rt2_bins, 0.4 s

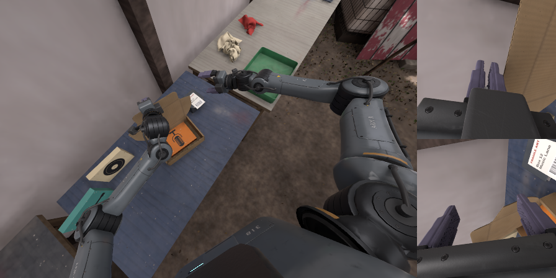R 671 -255 300, 69 59 -42, -32 -28 -91, 90. L 648 42 363, 91 4 -42, -42 -2 -91, 10. Base. Camera 208 -26 871, 30 -16 -94, -47 -88 0

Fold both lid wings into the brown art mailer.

0 128 128 128 128 128 128 10 136 129 118 128 128 128 240 128 128 128
